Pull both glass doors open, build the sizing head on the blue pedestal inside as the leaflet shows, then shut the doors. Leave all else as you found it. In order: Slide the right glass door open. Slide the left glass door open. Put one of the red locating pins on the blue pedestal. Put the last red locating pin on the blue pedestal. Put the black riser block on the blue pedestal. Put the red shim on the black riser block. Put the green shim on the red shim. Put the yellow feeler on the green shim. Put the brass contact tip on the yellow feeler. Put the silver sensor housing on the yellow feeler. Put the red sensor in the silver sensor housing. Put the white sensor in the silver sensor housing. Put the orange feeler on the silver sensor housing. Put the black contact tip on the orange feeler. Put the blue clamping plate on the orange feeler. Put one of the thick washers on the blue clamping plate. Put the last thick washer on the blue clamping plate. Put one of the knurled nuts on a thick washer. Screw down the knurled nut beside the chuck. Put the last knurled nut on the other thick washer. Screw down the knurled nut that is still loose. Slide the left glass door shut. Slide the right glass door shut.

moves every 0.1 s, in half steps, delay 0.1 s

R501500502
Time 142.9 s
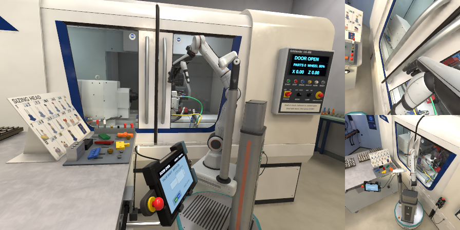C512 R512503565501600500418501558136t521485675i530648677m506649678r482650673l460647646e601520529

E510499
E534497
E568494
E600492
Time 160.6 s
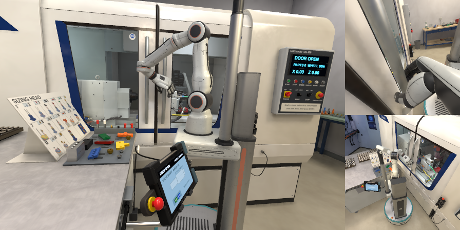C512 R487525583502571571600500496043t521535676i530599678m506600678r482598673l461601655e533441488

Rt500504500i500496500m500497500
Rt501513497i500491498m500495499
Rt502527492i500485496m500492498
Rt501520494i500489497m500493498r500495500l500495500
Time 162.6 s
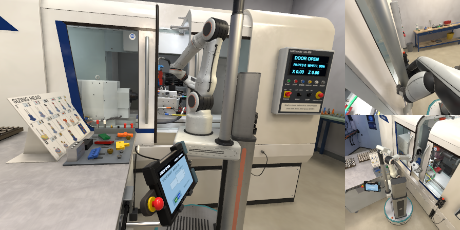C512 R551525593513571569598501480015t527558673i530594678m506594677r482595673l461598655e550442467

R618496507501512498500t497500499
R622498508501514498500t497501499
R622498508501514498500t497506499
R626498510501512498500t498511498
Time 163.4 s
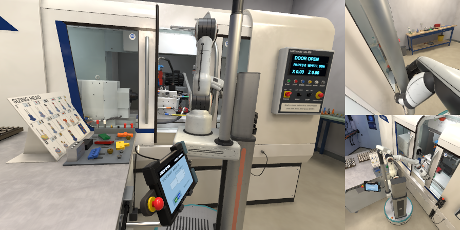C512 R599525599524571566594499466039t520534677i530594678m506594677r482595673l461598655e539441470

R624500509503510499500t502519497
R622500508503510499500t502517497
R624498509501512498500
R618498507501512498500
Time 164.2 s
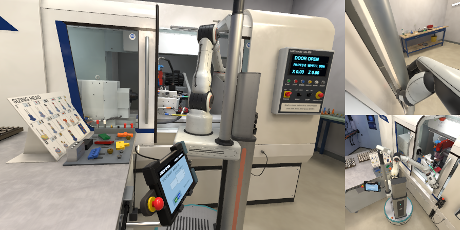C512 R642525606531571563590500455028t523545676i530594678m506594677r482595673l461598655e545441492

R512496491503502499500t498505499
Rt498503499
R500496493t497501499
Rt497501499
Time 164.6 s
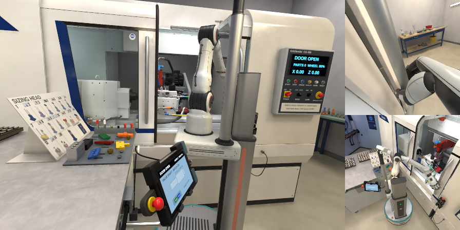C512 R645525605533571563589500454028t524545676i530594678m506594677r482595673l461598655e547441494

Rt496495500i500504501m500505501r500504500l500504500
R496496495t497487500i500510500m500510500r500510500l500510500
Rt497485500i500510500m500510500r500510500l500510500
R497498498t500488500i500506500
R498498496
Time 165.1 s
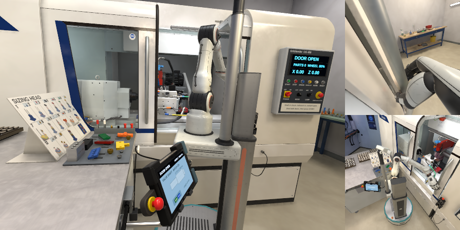C512 R645525605533571563589500454049t520533676i530603678m506603678r482604673l461607655e546441494

R496496491t502498501
R494488478
R493480459
R492476449
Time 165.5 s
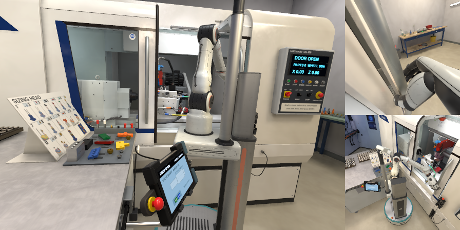C512 R645524603532570563589500454057t521527677i530605678m506605678r482606673l461609655e545441491

R492478449
R493480452t500505499
R496482459t500506499
R495486472
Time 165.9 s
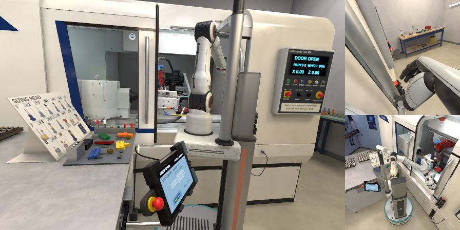C512 R643520594532570563589500455059t521524677i530605678m506605678r482606673l461609655e540440482

Rt499500500
Rt500499500
hold
hold
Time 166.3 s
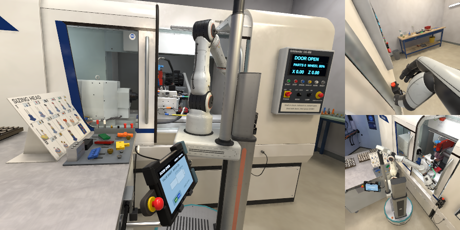C512 R643518589532570563589500455055t521528676i530605678m506605678r482606673l461609655e538441479

R498498499
hold
R497498498
hold
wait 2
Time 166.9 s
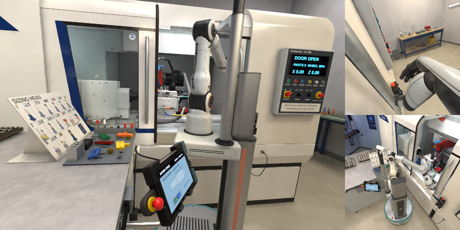C512 R643518589532570563589500454056t521528676i530605678m506605678r482606673l461609655e538441479

R479488500494490503500
R460474498485480505500
R445460496480472507500
R435458497476466509500
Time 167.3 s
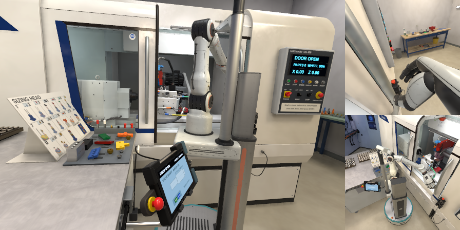C512 R637515588525576561593499463056t521528676i530605678m506605678r482606673l461609655e536441475

R429456499473460507500
R424450500469458505500
R419450500468456504500
R412448500467454502500
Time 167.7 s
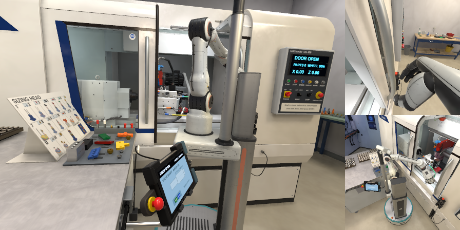C512 R621505587506588547600499491056t521528676i530605678m506605678r482606673l461609655e531442467

R409448501466452499500
R405446501466450499500
R404448503465450496500
R402448502466452492500
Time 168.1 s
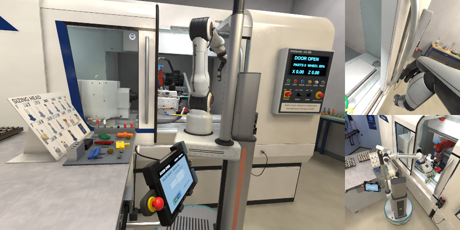C512 R601495586495597524597499525056t521528676i530605678m506605678r482606673l461609655e531443463

R402448502468452488500
R401450501469452487500
R398454497469452485500
R396456493470452483500
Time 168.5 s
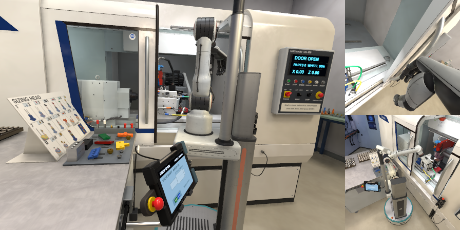C512 R581484585503600500582498557056t521528676i530605678m506605678r482606673l461609655e536443462

R395458491472452480500
R391460486474450476500
R389466480477452475500
R386470474480452475500
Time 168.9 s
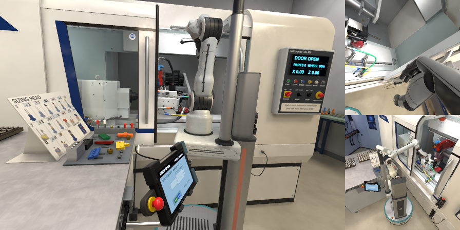C512 R559475582525596486556498583056t521528676i530605678m506605678r482606673l461609655e543443463

R388474470483454474500
R392478468485456473500
R395482465489458475500
R397488462492460474500
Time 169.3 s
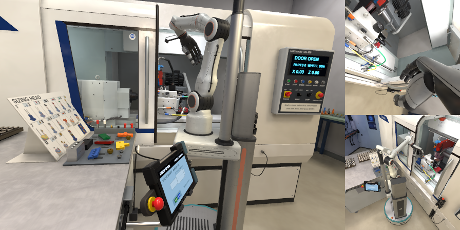C512 R537468575550586489524498597056t521528676i530605678m506605678r482606673l461609655e551443465

R399490459493460473500
R399492456494462474500
R400496454496462475500
R397498450499462474500
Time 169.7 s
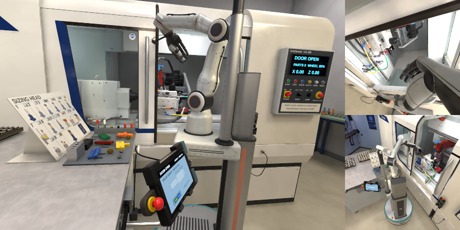C512 R516465567569573505494498600056t521528676i530605678m506605678r482606673l461609655e557443470

R395498447502460471500
R389500444505458471500
R389506444508458470500
R389510444511456469500
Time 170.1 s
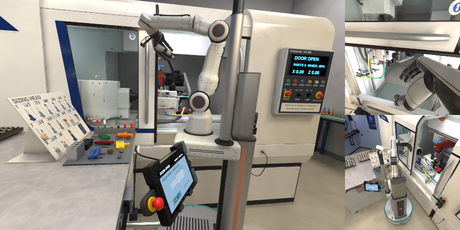C512 R493464557577555532462499593056t521528676i530605678m506605678r482606673l461609655e557442478

R392518447514456471500
R400530454518454473500
R405546462519454474500
R415566472520454477500
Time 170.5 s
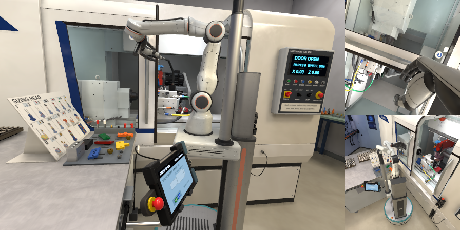C512 R470467547570531564433499574056t521528676i530605678m506605678r482606673l461609655e552441483

R430592490523456481500
R450616506522460485500
R469630522519466488500
R482626536514472492500
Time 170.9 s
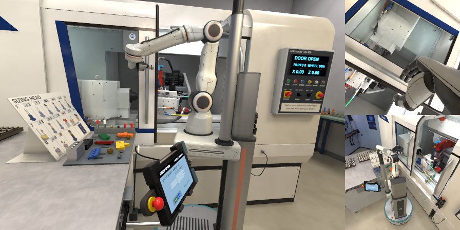C512 R455487547551509586414500551056t521528676i530605678m506605678r482606673l461609655e549441484

R487608550510478494500
R490578561506484497500
R491538568503490499500
R497512570
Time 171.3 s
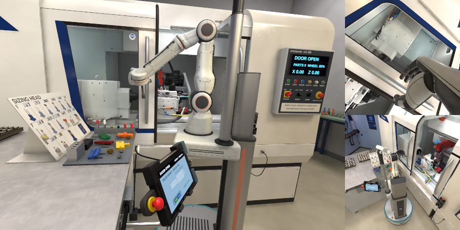C512 R451506558539499592408500539056t521528676i530605678m506605678r482606673l461609655e541440483

R508502571
R515500566
R520500558
R521500544
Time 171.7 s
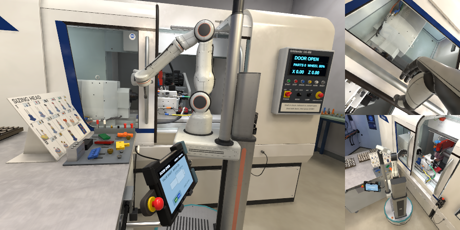C512 R452507573539500592408500539056t521528676i530605678m506605678r482606673l461609655e540440484

R518498533
R510498522
hold
hold
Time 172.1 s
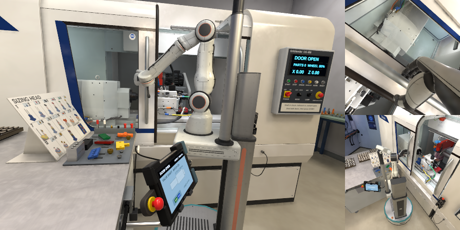C512 R455507579538500592408500538056t521528676i530605678m506605678r482606673l461609655e542440483

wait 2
R502500501
Rt500502500i500498500m500498500r500497500l500498500
Rt500507500i500492500m500492500r500492500l500493500
Rt500502500i500498500m500498500r500494500l500494500
Rt500507499i500496499m500499499r500495500l500494500
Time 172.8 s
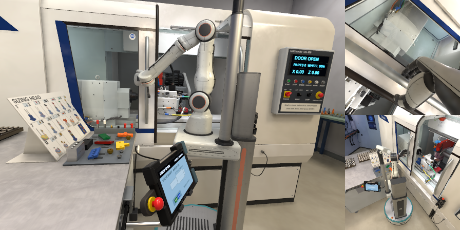C512 R455507580538500593407500538054t521529676i530604678m506604678r482604673l461608655e542440483

Rt500500501i500498500m500499500l500499500
Rt500503500i500496500m500496500r500496500l500496500
Rt500503501i500497501
Rt500505500i500497500m500496500
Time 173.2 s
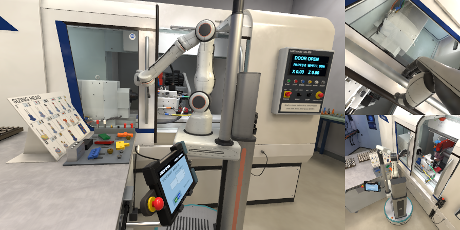C512 R455507580538500593407500538044t521533677i530598678m506599678r482597673l461601655e542440483

Rt500508499i500496499m500498500
Rt501519495i500489497m500494499l501498500
Rt502524493i500487497m500493498
Rt499494501i500503501m500500501l500499500
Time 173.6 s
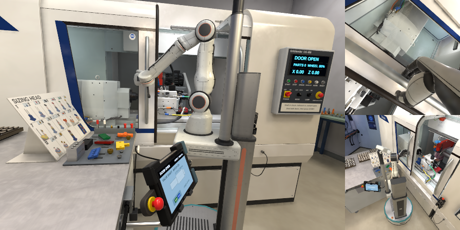C512 R455507580538500593407500538033t522541676i530593677m506596677r482595673l460599655e542440483

hold
R494500499500498500500t499483504i500509502
R483498497500496500500i500503501l501499499
R460498493500492500500t500499501
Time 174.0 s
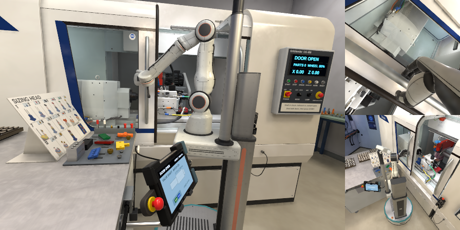C512 R455507580538500593407500538033t521540676i530594678m506594678r482595673l460598655e541440483

R439500490500488500500i500499500
R416502489500486500500l500501500
R396498484500482500500t501513498
R378498479500478500500t502529497
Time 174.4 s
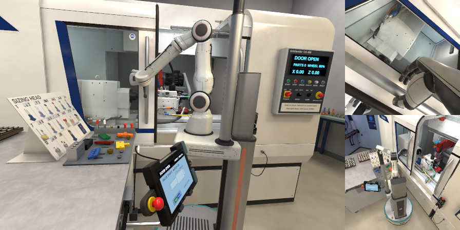C512 R444507579532501595405500532059t519514679i530594678m506595678r482595673l461598654e536441485

R368498473503478499500t503547496
R361498474503480499500t504560495
R363498477503480499500t505567492
R372498482500480500500t505569489
